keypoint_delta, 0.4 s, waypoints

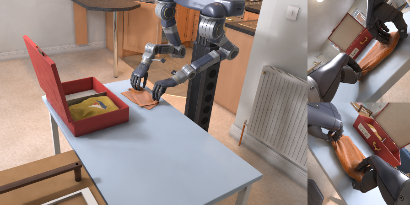R -29 751 1567, -1 100 0, -56 0 -83, 40, tips 15 20 125, 21 74 126, 5 74 125, -12 74 122, -27 75 110. L 59 748 1434, -36 88 -32, 85 45 28, 0, tips 14 -42 124, 18 -56 125, 4 -56 127, -13 -48 122, -27 -51 109. Base. Camera 776, 3 48 88, 100 -6 0

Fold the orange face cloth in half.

R497481499488500483511500518t501518497i500489497m499495499r500492500l499492500 L499500499502500502501500502t506467482i502518492m501514493r500500500l500500500 B500501500
